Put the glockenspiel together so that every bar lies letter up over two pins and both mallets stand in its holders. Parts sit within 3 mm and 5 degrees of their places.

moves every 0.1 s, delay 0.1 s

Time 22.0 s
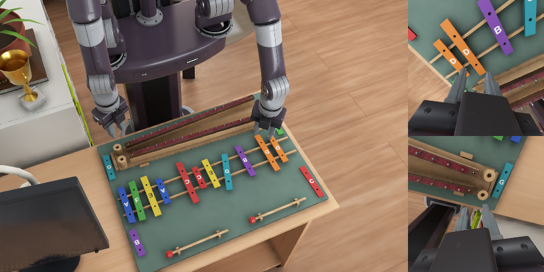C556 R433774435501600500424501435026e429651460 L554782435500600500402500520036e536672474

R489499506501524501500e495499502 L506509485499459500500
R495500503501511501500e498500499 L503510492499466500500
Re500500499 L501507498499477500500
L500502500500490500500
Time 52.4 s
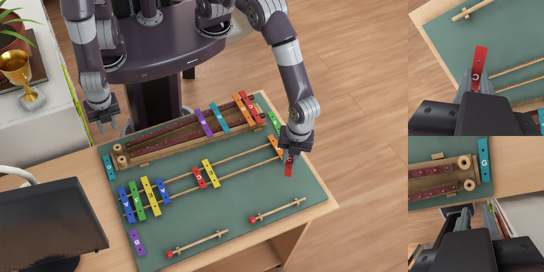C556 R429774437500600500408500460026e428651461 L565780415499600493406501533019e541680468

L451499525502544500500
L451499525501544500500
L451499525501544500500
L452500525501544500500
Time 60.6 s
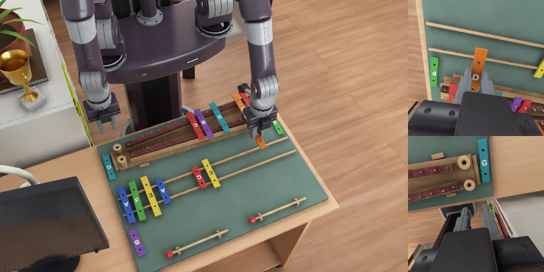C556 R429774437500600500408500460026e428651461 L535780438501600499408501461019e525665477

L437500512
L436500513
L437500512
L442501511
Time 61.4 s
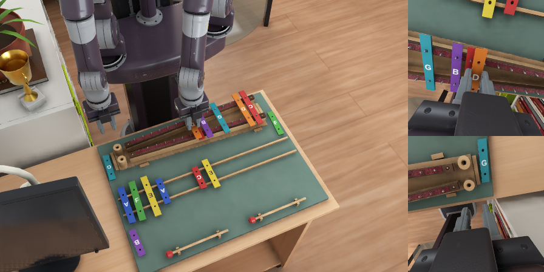C556 R429774437500600500408500460026e428651461 L492781445501600499408500461019e500664480

L497501501
hold
hold
L500501501
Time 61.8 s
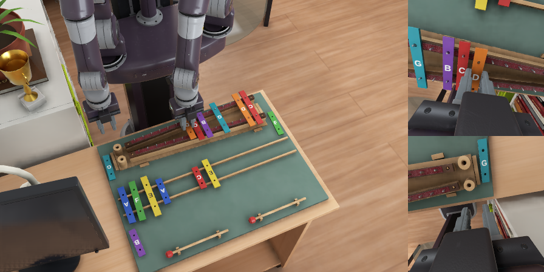C556 R429774437500600500408500460026e428651461 L490782445500600499408499461019e500664480

L500503501
L500504501
L501504501
L501504501
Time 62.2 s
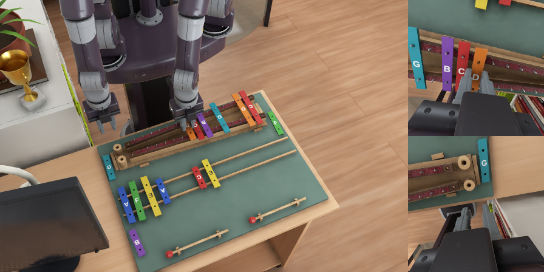C556 R429774437500600500408500460026e428651461 L490783445500600499408499461019e499666479

L500504501
L500503501
hold
hold
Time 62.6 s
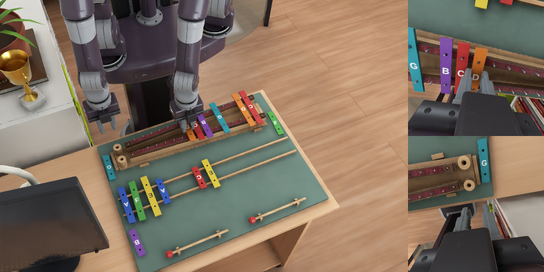C556 R429774437500600500408500460026e428651461 L490785445500600499408499461019e499666478

hold
L500499501500500500510
L500499501500500500506
hold
hold
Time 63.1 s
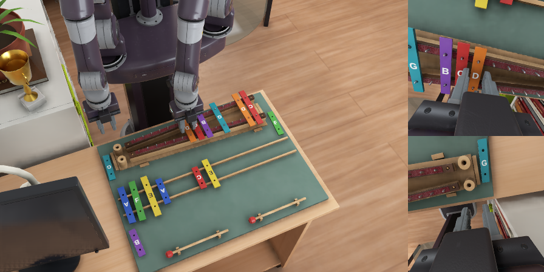C556 R429774437500600500408500460026e428651461 L490785445500600499408499461025e499666478

L501495501
L501487501
L506486502500498500500
L516492504500496500500
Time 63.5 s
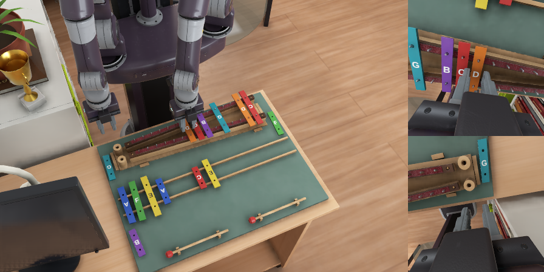C556 R429774437500600500408500460026e428651461 L491781446500600499408499460025e500664480

L526498506500486500511
L534499507500470500500
L539500508500459500500
L543500509500455499500
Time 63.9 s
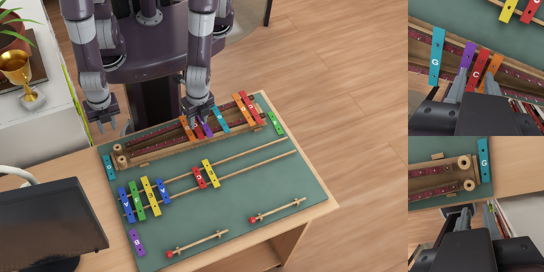C556 R429774437500600500408500460026e428651461 L505781448499600499430499428036e508662482

L545500510501453499500
L546499510501452499500
L546499509500452499500
L546499509500453499500
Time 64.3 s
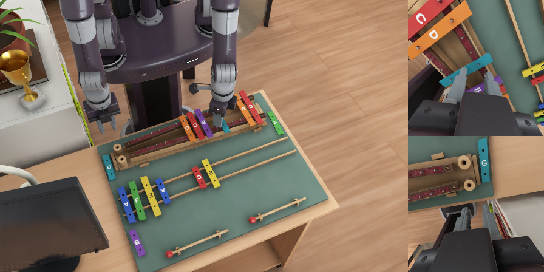C556 R429774437500600500408500460026e427651461 L522781452499600500485500401036e520661483

L545500510500453499500
L545500510500452499500
L546500509501453498500
L546500508501453498500
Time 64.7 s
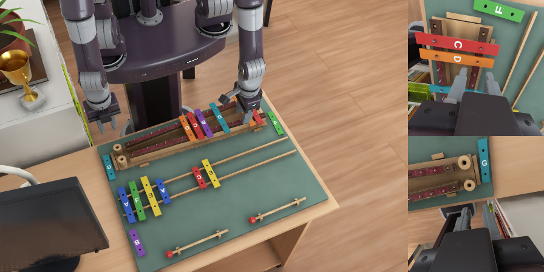C556 R429774437500600500408500460026e427651461 L541781455499600499552500415036e531662486

L545501509500452499500
L543504509500452499500
L537509508501453499500
L527514506501453499500
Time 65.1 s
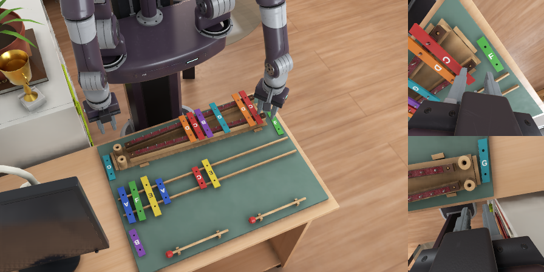C556 R429774437500600500408500460026e428651461 L560782459499600499595501469036e542665487

L516515503500457498500
L507513501500465498500
L502508501500477499500
L500503501500490499500
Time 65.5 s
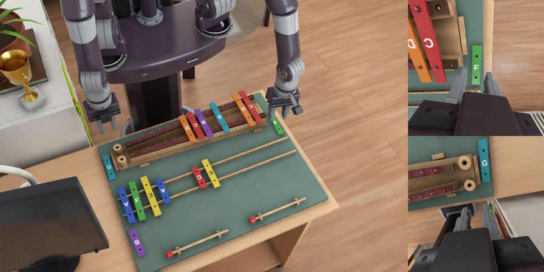C556 R429774437500600500408500460026e428651461 L566789460500600499596501529036e546670485

hold
hold
L499508501500500500493
L499517501
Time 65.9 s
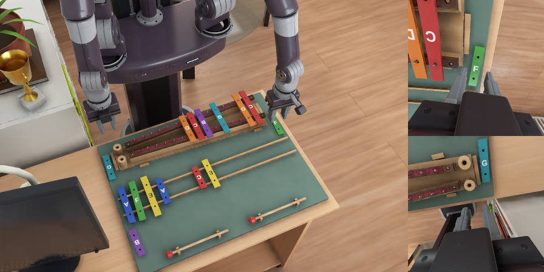C556 R429774437500600500408500460026e428651461 L566789460500600499595500531036e547671484

L499519501
L500515500
L500508500
L499501501499500500471
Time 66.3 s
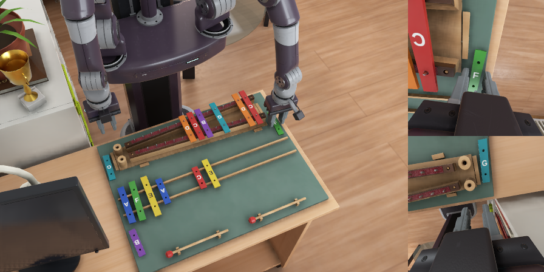C556 R429774437500600500408500460026e428651461 L566797460500600500595500531029e549676482

L499499501
hold
hold
L500497501
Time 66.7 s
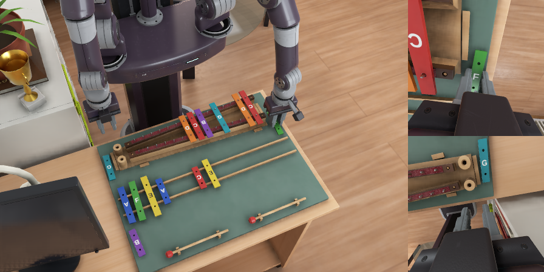C556 R429774437500600500408500460026e428651461 L566797460500600499595500531019e549676482

L500489501
L499478501
L496466500501504500500
L490461498501510500500
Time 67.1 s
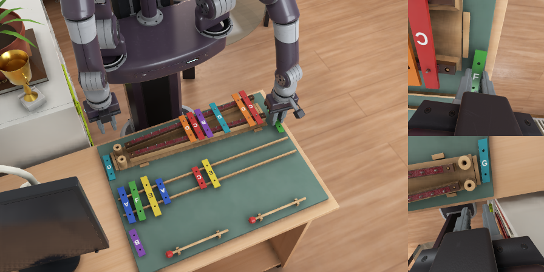C556 R429774437500600500408500460026e428651461 L566791460500600499595500531019e545669485

L474469495500523500500
L458482491500537500500
L450492489501545501500
L448498489501547501500
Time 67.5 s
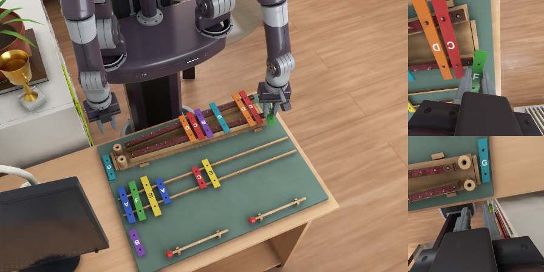C556 R429774437500600500408500460026e428651461 L553780457501600499599499490019e533662487

L447500489500547501500
L447500489500547502500
L447499489500547502500
L448499489500547502500
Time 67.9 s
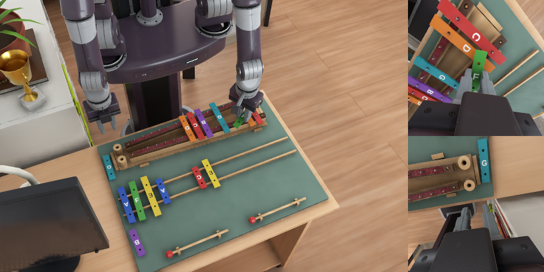C556 R429774437500600500408500460026e428651461 L531780452501600500570499429019e521661484

L448500489500547502500
L447500489500548502500
L447500489500547501500
L448500489500547501500
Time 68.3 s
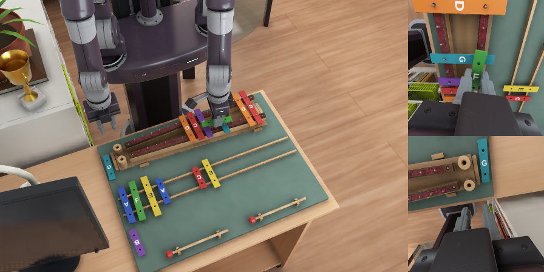C556 R429774437500600500408500460026e428651461 L509780447501600500507500400019e508662481

L448500489500547502500
L450500489500547502500
L456501491500547502500
L464502492500546502500
